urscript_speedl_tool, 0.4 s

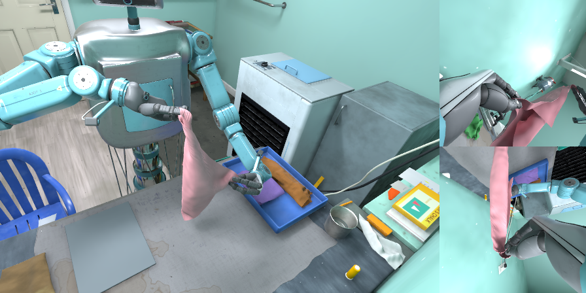R -57 305 474, 82 -27 -51, 54 64 54, 0, tips 14 42 125, 21 50 125, 3 46 124. L 96 558 517, -86 -42 -30, -40 19 89, 0, tips 17 -40 125, 23 -50 126, 3 -45 124. Base. Camera 814, 6 64 77, 100 -9 0

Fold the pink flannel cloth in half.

speedl(in_tool([0.020, 0.000, 0.015, 0.22, -0.35, -0.52]), a=5) # right
rq_move(255) # right
set_thumb([0.000, 0.000, 0.000]) # right
set_index([0.000, 0.000, 0.000]) # right
set_middle([0.000, 0.000, 0.000]) # right
speedl(in_tool([-0.035, -0.016, 0.003, -0.04, -0.08, 0.00]), a=5) # left
rq_move(255) # left
set_thumb([0.000, 0.000, 0.000]) # left
set_index([0.000, 0.000, 0.000]) # left
set_middle([0.000, 0.000, 0.000]) # left
set_base([0.000, 0.000, 0.000])
